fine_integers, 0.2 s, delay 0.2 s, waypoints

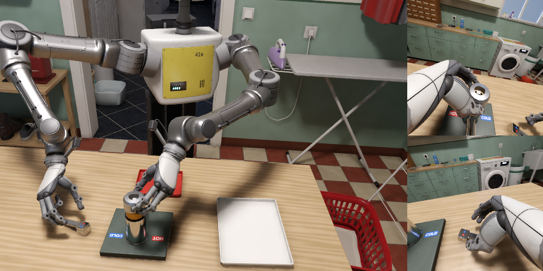R 555 -510 60, 48 42 -77, 65 -76 0, 53, tips 13 16 134, 26 85 135, 7 85 135, -11 43 71. L 672 -340 160, -6 -70 -71, -100 8 0, 48, tips 13 -16 134, 26 -81 136, 7 -80 135, -11 -46 61. Base. Camera 1333 -454 773, -78 35 -52, 37 93 6
55488,-50996,6021,-25783,-9487,-9313,5274,1294,1617,13396,2591,8503,13538,706,8519,13509,-1064,4312,7137,67178,-34000,16040,16802,-18209,6936,4828,1289,-1600,13421,2577,-8071,13568,700,-8025,13518,-1078,-4622,6061,0,0,0

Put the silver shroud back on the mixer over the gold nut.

55490,-51012,6062,-25853,-9448,-9348,5254,1289,1689,13399,2594,8576,13541,657,8574,13553,-1063,4312,7146,67323,-33889,15077,16848,-18178,6978,3415,1489,-3900,12921,2441,-6828,13355,602,-6895,13225,-1074,-4518,6155,-18,11,2
